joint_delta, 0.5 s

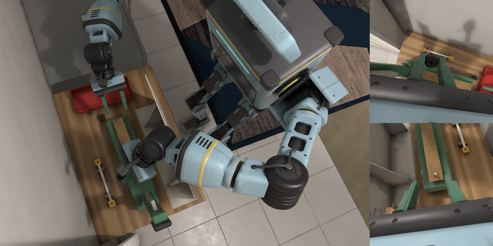R joints 79 49 -71 104 -84 51 -36, 497 -119 135, 14 70 -70, 98 -20 -1, 52. L joints 139 26 -120 96 -97 58 67, 608 127 291, 54 -3 -84, -10 -99 -3, 25. Torso joints 464. Base. Camera 637 288 1264, -27 -19 -94, -83 55 12

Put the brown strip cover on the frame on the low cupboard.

R543311468395406498610500 L500501500501500500500475 B500500500
